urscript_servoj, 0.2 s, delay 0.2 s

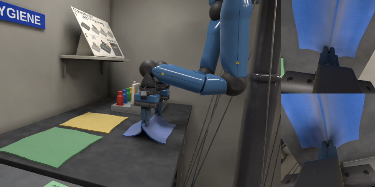R joints -48 4 98 0 -102 -39, 337 69 61, 1 0 -100, 100 -6 1, 4. L joints 8 -13 116 0 -103 -102, 350 254 62, 1 1 -100, -100 7 -1, 4. Torso joints 747. Base. Camera 149 981 312, 29 -94 -17, -95 -31 4
servoj([-0.8372, 0.0769, 1.7110, -0.0042, -1.7843, -0.6766]) # right
rq_move(243) # right
servoj([0.1397, -0.2324, 2.0316, -0.0038, -1.7897, -1.7769]) # left
rq_move(244) # left
set_torso([0.747])
set_base([0.000, 0.000, 0.0000])

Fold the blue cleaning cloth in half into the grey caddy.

servoj([-0.8385, 0.0971, 1.8417, -0.0211, -1.9282, -0.6746]) # right
rq_move(255) # right
servoj([0.1378, -0.2088, 2.1662, 0.0005, -1.9300, -1.7742]) # left
rq_move(255) # left
set_base([0.000, 0.000, 0.0001])
